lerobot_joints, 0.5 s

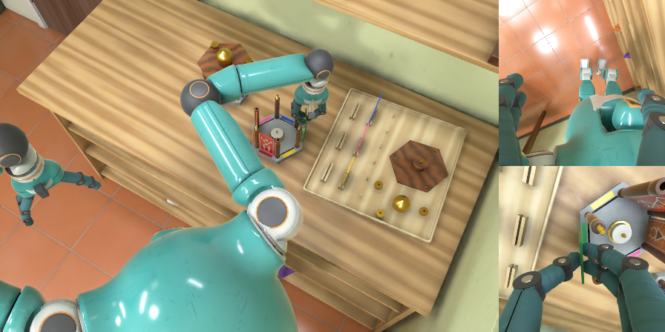R joints 115 16 107 112 87 91 16, 355 -501 129, 3 5 -100, 48 88 6, 0, tips 0 -8 145, 12 7 146, -12 6 146. L joints 131 72 -58 121 -47 106 -1, 300 146 377, 0 0 -100, 0 -100 0, 126, tips 0 75 145, 12 -74 147, -12 -74 147. Torso joints 437. Base. Camera -225 -51 1257, 41 -19 -89, -47 -88 -3
{"right_j1.pos": 114.7, "right_j2.pos": 15.9, "right_j3.pos": 107.4, "right_j4.pos": 111.7, "right_j5.pos": 87.0, "right_j6.pos": 90.5, "right_j7.pos": 15.6, "right_grip.pos": 0, "right_thumb_x.pos": 0.0, "right_thumb_y.pos": -7.6, "right_thumb_z.pos": 144.8, "right_index_x.pos": 11.5, "right_index_y.pos": 6.5, "right_index_z.pos": 146.0, "right_middle_x.pos": -11.5, "right_middle_y.pos": 6.4, "right_middle_z.pos": 146.2, "left_j1.pos": 130.6, "left_j2.pos": 71.6, "left_j3.pos": -58.0, "left_j4.pos": 120.6, "left_j5.pos": -46.8, "left_j6.pos": 106.0, "left_j7.pos": -1.1, "left_grip.pos": 100, "left_thumb_x.pos": 0.0, "left_thumb_y.pos": 75.1, "left_thumb_z.pos": 145.4, "left_index_x.pos": 11.5, "left_index_y.pos": -74.1, "left_index_z.pos": 146.5, "left_middle_x.pos": -11.5, "left_middle_y.pos": -74.1, "left_middle_z.pos": 146.5, "t1.pos": 436.8, "forward.pos": 0.0, "left.pos": 0.0, "turn_left.pos": 0.0}

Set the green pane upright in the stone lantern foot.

{"right_j1.pos": 114.9, "right_j2.pos": 12.9, "right_j3.pos": 107.3, "right_j4.pos": 112.6, "right_j5.pos": 87.1, "right_j6.pos": 89.8, "right_j7.pos": 17.5, "right_grip.pos": 0, "right_thumb_x.pos": 0.0, "right_thumb_y.pos": 12.7, "right_thumb_z.pos": 133.2, "right_index_x.pos": 11.5, "right_index_y.pos": -10.4, "right_index_z.pos": 137.7, "right_middle_x.pos": -11.5, "right_middle_y.pos": -10.5, "right_middle_z.pos": 137.9, "left_j1.pos": 130.6, "left_j2.pos": 71.6, "left_j3.pos": -58.0, "left_j4.pos": 120.6, "left_j5.pos": -46.8, "left_j6.pos": 106.1, "left_j7.pos": -1.1, "left_grip.pos": 100, "left_thumb_x.pos": 0.0, "left_thumb_y.pos": 75.2, "left_thumb_z.pos": 145.4, "left_index_x.pos": 11.5, "left_index_y.pos": -74.1, "left_index_z.pos": 146.5, "left_middle_x.pos": -11.5, "left_middle_y.pos": -74.1, "left_middle_z.pos": 146.5, "t1.pos": 436.8, "forward.pos": -0.1, "left.pos": 0.0, "turn_left.pos": 0.0}
